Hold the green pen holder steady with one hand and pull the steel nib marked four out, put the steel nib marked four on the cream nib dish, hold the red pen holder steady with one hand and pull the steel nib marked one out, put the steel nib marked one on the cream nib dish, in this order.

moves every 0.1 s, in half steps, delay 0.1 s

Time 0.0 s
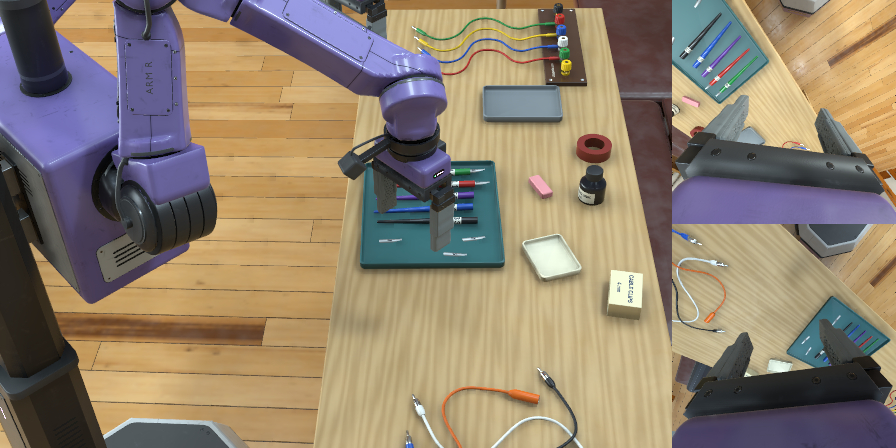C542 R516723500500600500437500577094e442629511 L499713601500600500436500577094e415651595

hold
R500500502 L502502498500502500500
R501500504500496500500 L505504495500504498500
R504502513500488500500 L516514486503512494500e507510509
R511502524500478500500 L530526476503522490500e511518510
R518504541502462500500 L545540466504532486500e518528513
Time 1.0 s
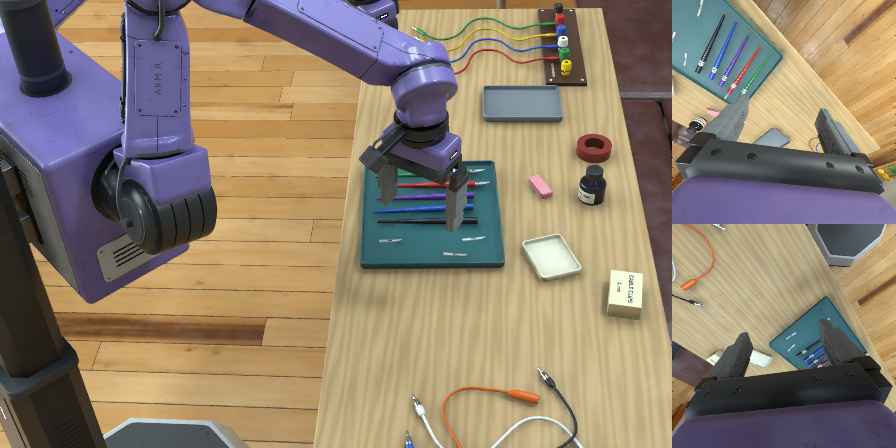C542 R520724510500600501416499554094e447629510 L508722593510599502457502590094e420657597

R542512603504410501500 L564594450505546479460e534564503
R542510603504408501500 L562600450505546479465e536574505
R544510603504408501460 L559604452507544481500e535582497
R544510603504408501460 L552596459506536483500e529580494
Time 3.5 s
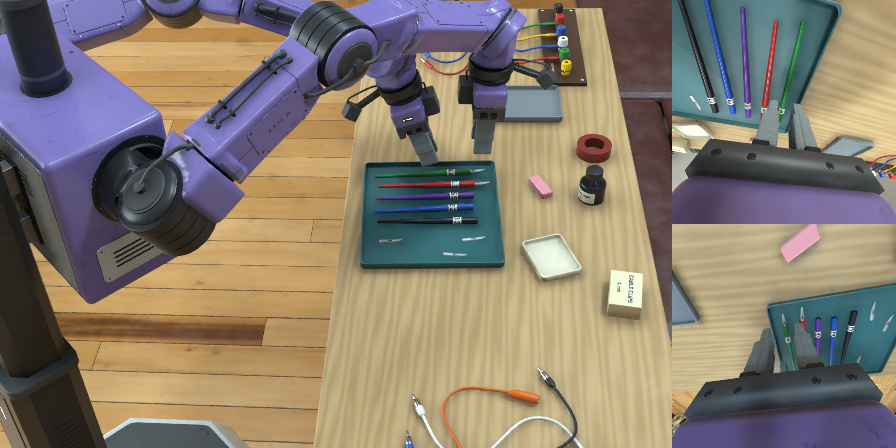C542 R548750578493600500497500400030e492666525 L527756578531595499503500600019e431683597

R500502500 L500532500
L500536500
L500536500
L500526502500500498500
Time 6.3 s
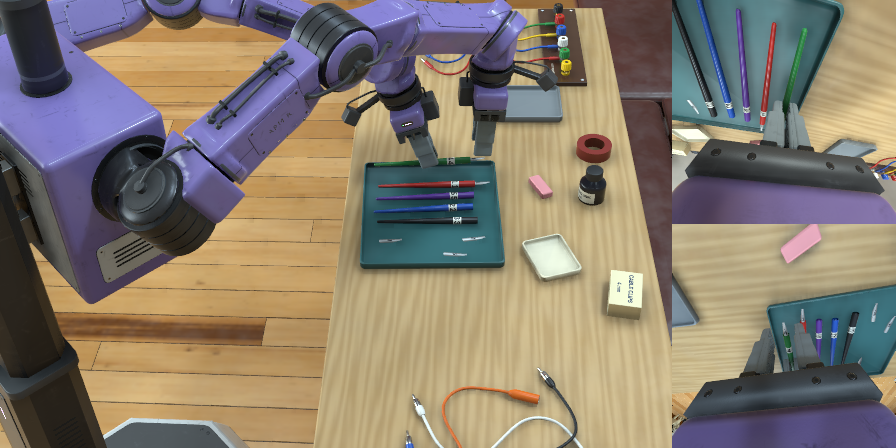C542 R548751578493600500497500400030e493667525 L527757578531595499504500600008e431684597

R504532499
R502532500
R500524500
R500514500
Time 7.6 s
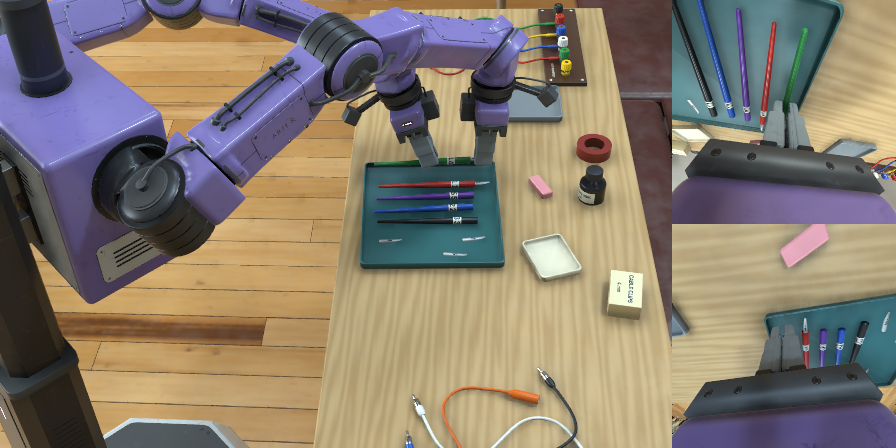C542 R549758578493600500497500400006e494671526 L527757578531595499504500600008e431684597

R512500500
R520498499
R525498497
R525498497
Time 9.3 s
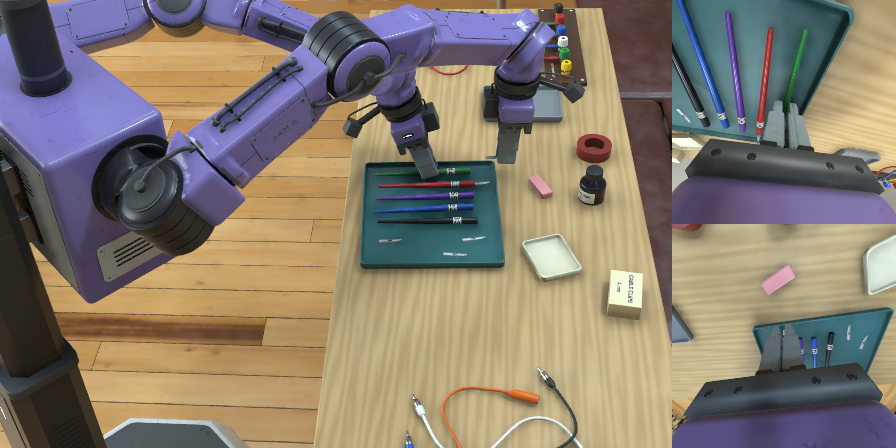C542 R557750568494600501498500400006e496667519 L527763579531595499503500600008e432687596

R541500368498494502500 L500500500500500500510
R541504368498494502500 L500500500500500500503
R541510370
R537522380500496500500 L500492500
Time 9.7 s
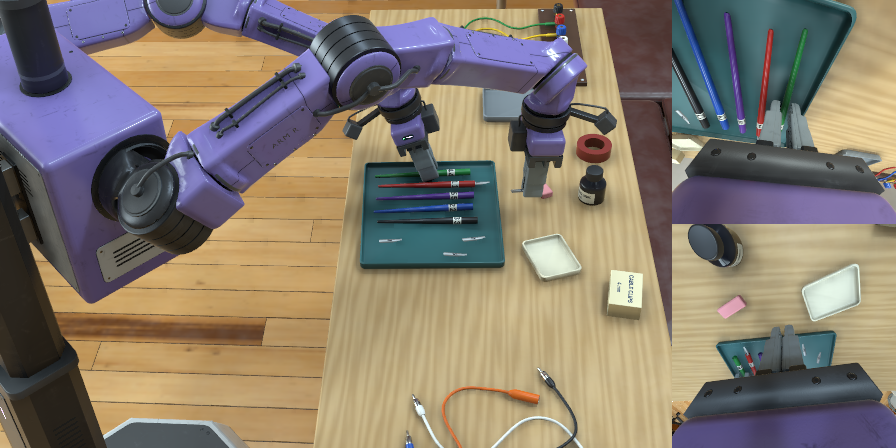C542 R565749543493600500502500400006e500662507 L528764579531595499503500600011e432687596

R531534395500496500500 L498480500
R523544426 L498468498
R514548458 L499462496
R506540483 L500462486500502498500e497484504
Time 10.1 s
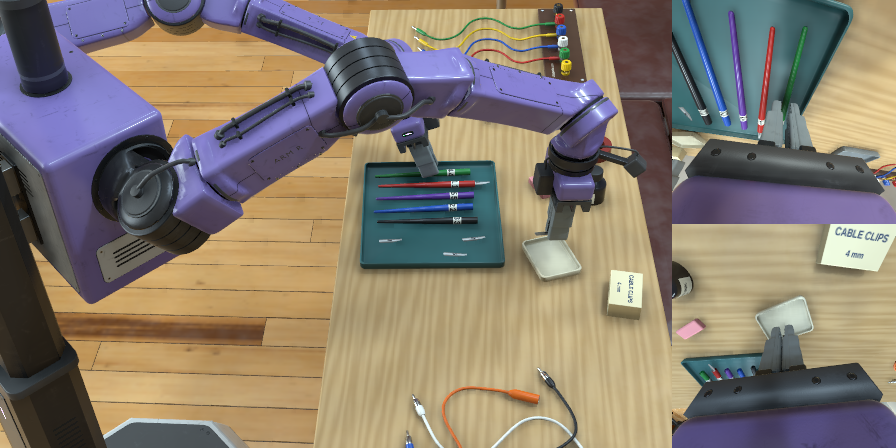C542 R571754524493600500504501400006e503664497 L527761578532595499503500600011e431686596

R501528496 L501470476501504496508e496484499
R500514500 L501480466499506494500e498488500
L501490462499506494500e499492496
L500498470499506496500e500502500
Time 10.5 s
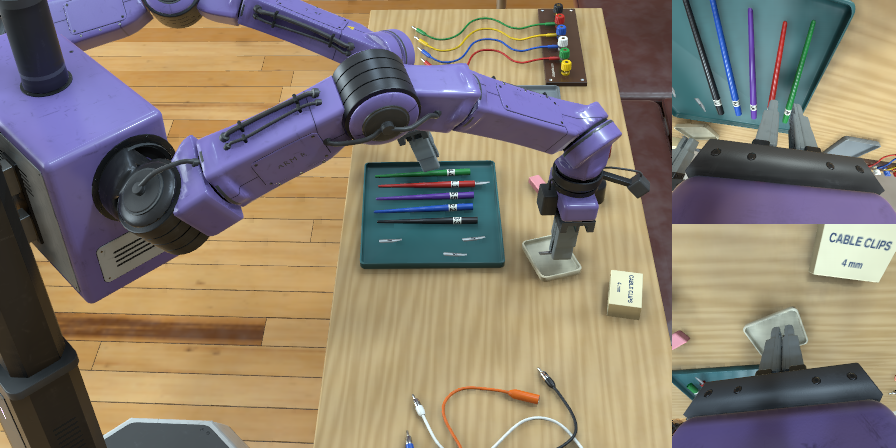C542 R571760522493600500504500400006e505667497 L528756575533594499505500600019e431682596

Le499506504
L501500494
hold
hold
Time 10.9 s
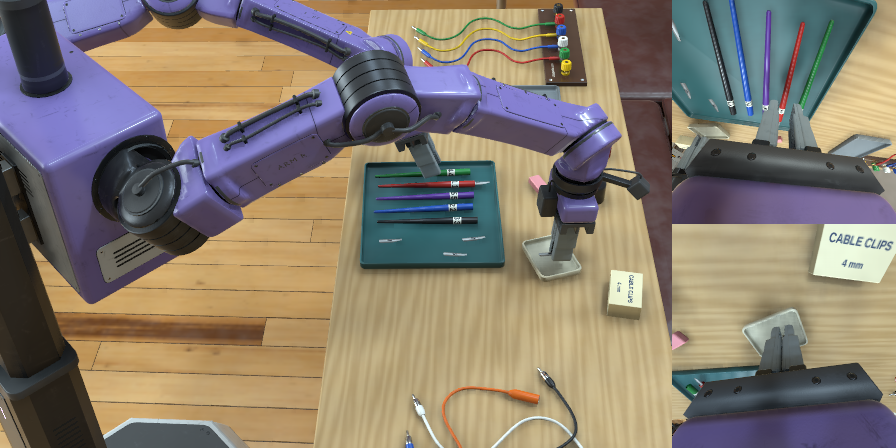C542 R572760522493600500504500400006e505668497 L528756571535594497508500600019e431683596

hold
R500508502
R500516502
R500524502
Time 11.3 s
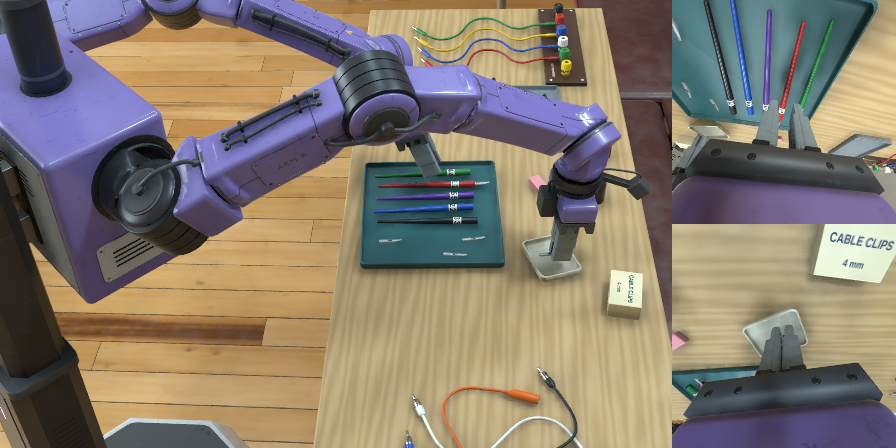C542 R572761522493600500504500400006e505668497 L528755571535594497508500600019e431683596

R500522502
R500516500
hold
hold
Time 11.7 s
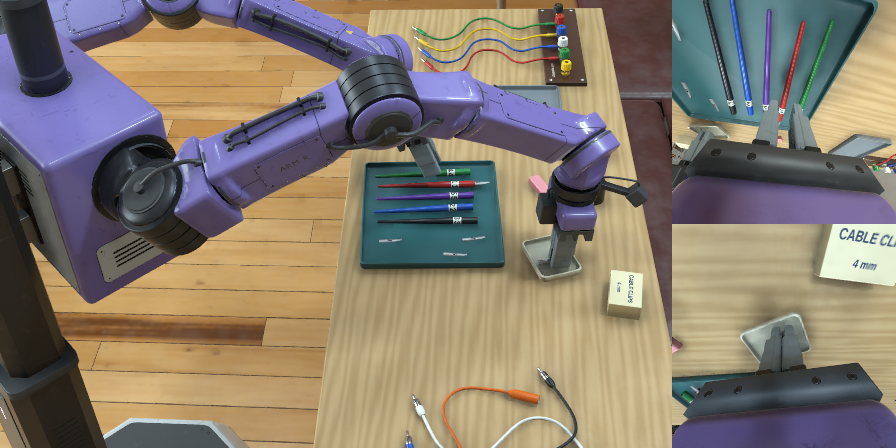C542 R572765522493600500504500400006e506670497 L528755571535594497508500600019e431683596

hold
R500500500500500500510 L500506500500500498500
R500498500500500500507 L500514500
R500492500 L500524500
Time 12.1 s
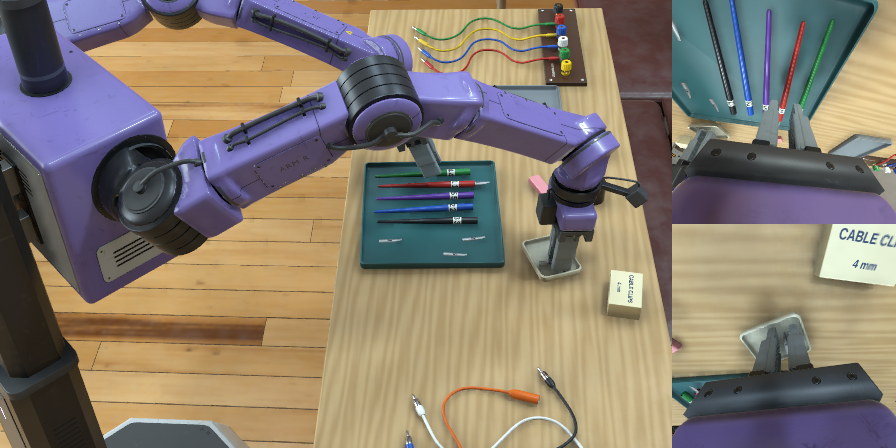C542 R572765522493600500504500400016e506670497 L528756571535593497508500600019e431683596

R500480502 L500532502
R498464502e489478505 L500536502
R495448509 L500534500
R486440530500502498500 L500524500
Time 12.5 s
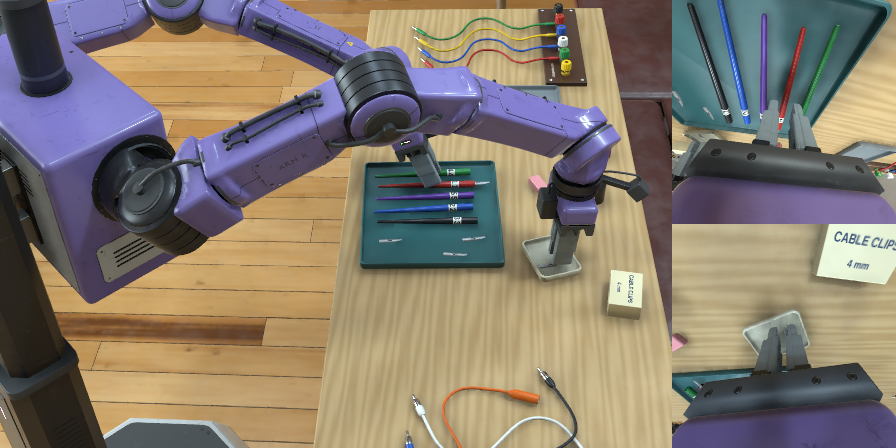C542 R572761522493600500504500400013e505668497 L528761571536593497508500600019e431685596

R473438559500504498500
R457448587498506498500
R448460610498508498517 L500500502500500500481
R442478621498508498500
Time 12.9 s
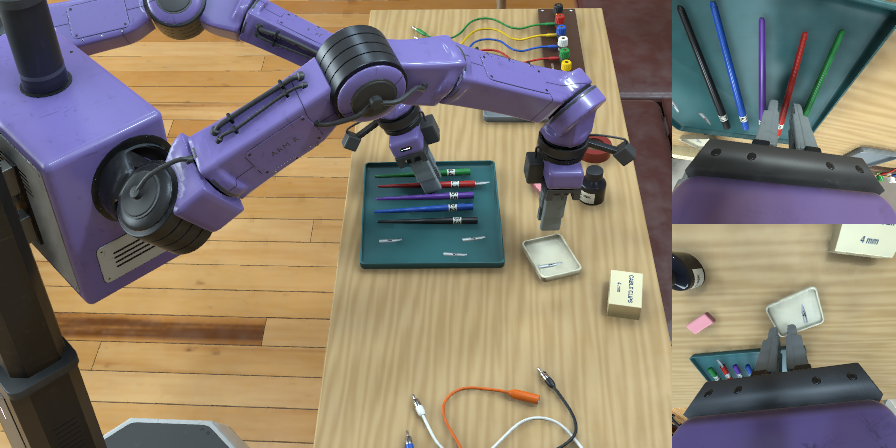C542 R567751533495600500502500400013e501661501 L528764571536593497508500600019e432687596

R442490627500508498500
R440498625500510498500
R442502623500510498500
R448502610501508496500 L498494500
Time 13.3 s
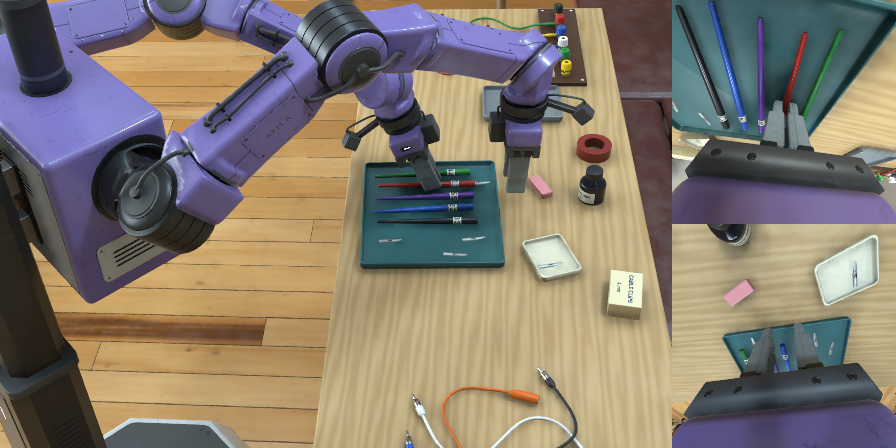C542 R558749552496600500497500400030e495659511 L528764571536593497508500600008e432687595

R457504591500506498500 L498486500
R471504559 L500476500
R486504530 L500470498
L500470498
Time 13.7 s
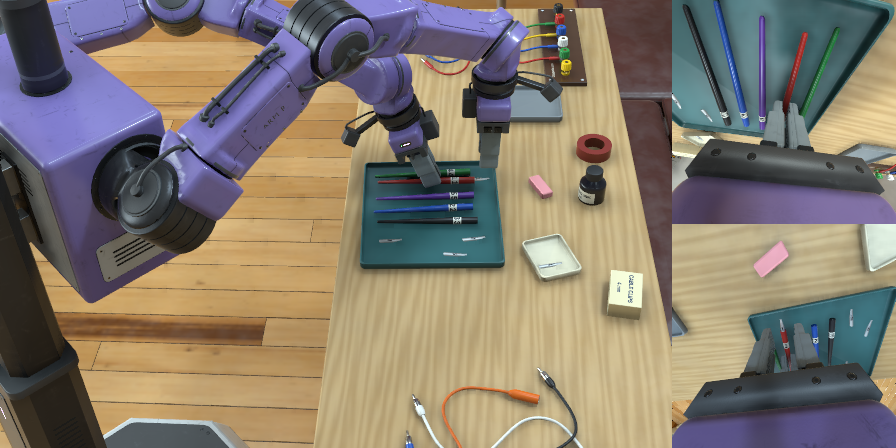C542 R550750569497600499493499400030e491660521 L528761571536593497508500600008e431686596

R498502502 L500474498
hold
hold
R500500500
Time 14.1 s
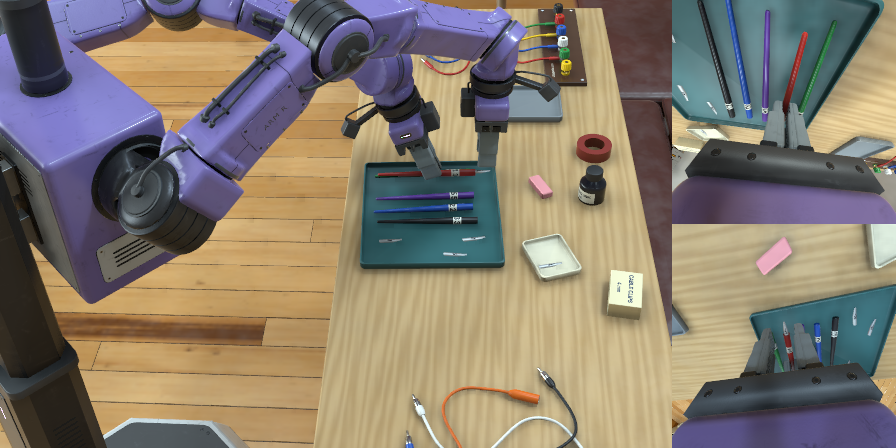C542 R549750570497600500493500400030e491661521 L528757571536593497508500600008e431684596

Re495500507
hold
hold
hold
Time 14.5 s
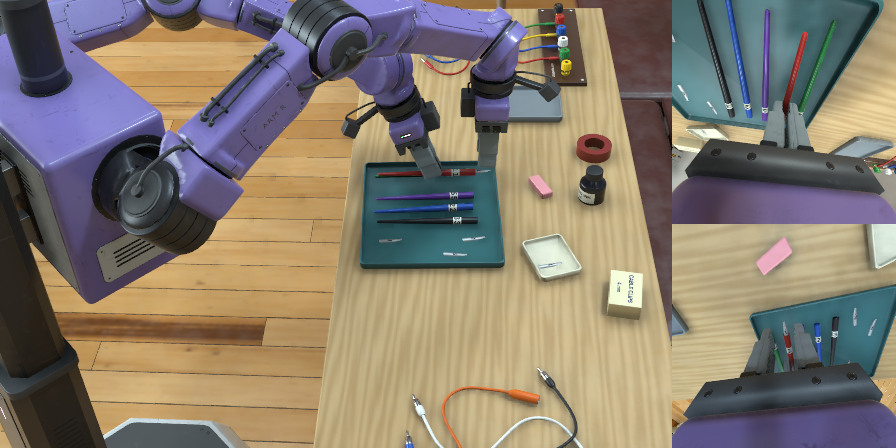C542 R549750570497600500493500400030e491661522 L528757571536593497508500600008e431684596

R500504500
R500510498
R500520498500502500500
R500526498
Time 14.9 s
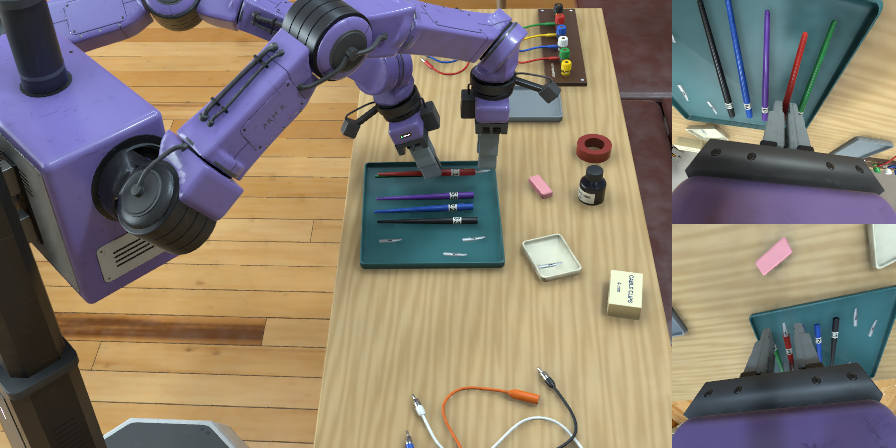C542 R549751569497600500493500400030e491661522 L528757571536593497508500600008e431684596

R500532500
R500530500
R500524500
R500514500
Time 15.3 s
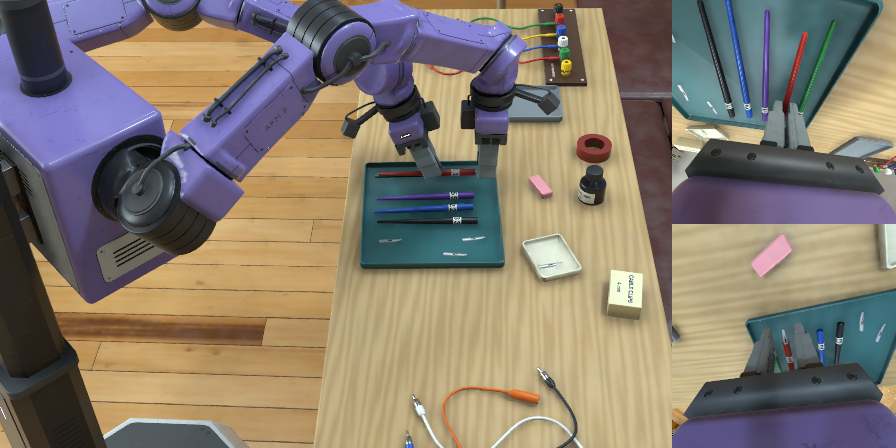C542 R549756569497600500492500400030e492663523 L528757571536593497508500600008e431684596

hold
hold
hold
R500500500500500500470
hold
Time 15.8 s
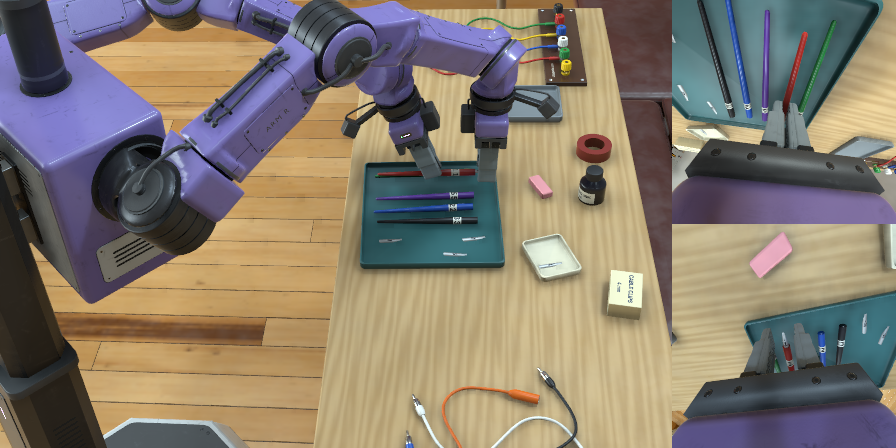C542 R549758569497600500492500400030e492664523 L528757571536593497508500600008e431684596

hold
hold
R502500500
R506500499
R514500498
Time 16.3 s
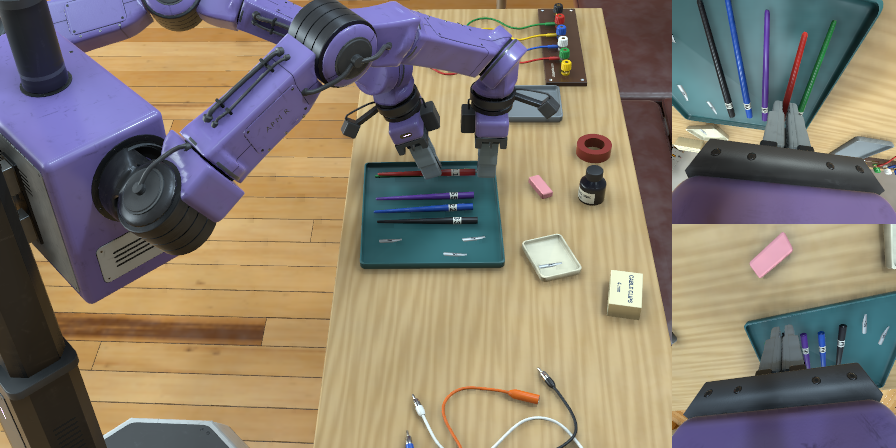C542 R549758569497600500492500400006e492664523 L528757571536593497508500600008e431684596

R521500497
R525498497 L498500502500500500500
R525498497 L496500501
R518498499
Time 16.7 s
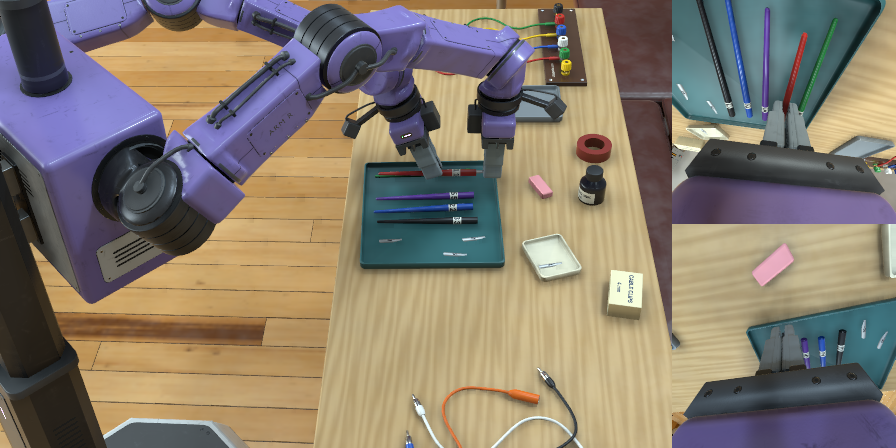C542 R553758569497600500492500400006e494666523 L528757571536593497508500600008e431684596

hold
hold
hold
R500492500 L500504500
R500484498 L500512500
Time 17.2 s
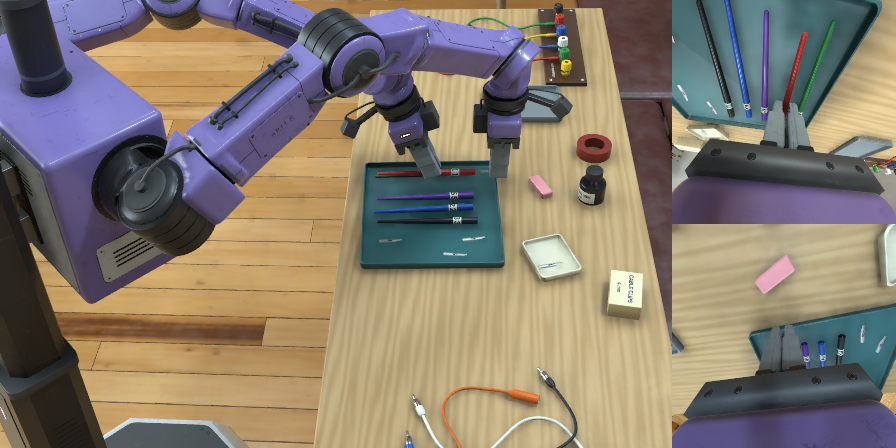C542 R554758569497600500492500400006e495668523 L528757571536593497508500600008e431683596

R504472486 L500520500
R510466469500498500500 L500526498
R523462435500496500500 L498528498e506524503
R538466404500494500500 L498526500e501520506
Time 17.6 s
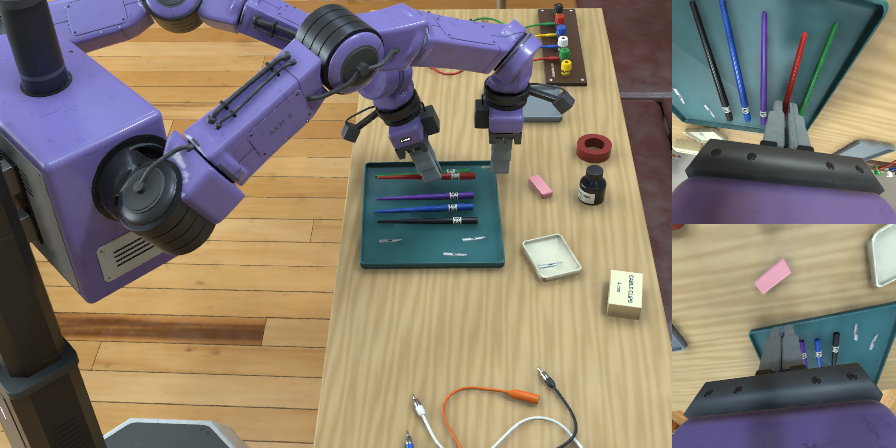C542 R555754567497600500492500400006e494665521 L528760571536593497508500600008e431685596

R545478381500492500500 L500518500e501518506
R548492374500492500500 Le499512506
R548514374500492500500
R548530378500492500500 L500500500500498500510
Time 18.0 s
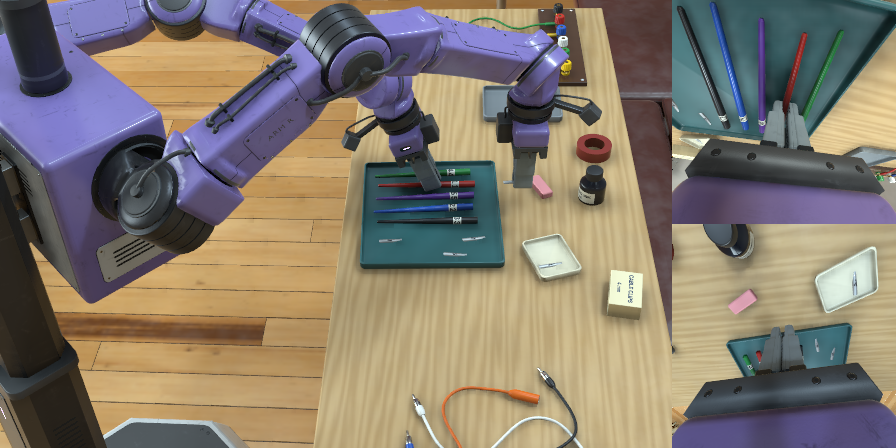C542 R562749549498600500496500400006e497660511 L528764571536593497508500600008e432688597

R538546402 L500500500500498500503
R528548429498496500500 L500498500
R513544464 L498488500
R506534485 L498476502
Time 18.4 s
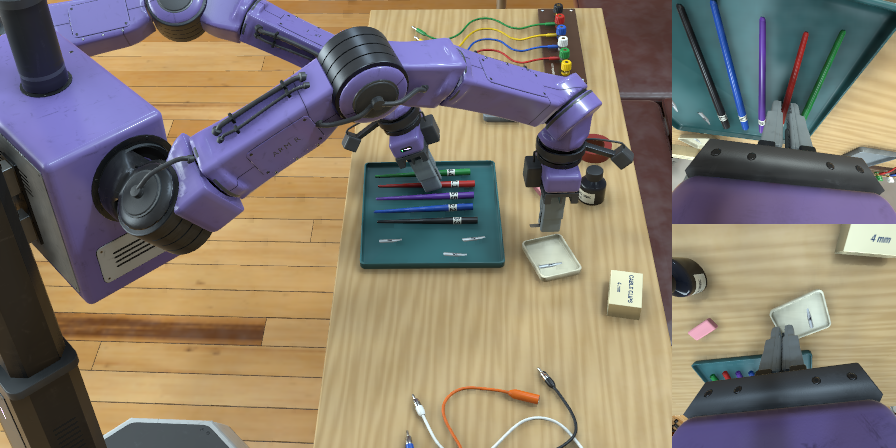C542 R569756531497600500500500400006e502663501 L528764571536593498507500600011e432689597

R498520498 L496452501
R500508502 L494430501
L484414502
L471410502500500500540e475436531
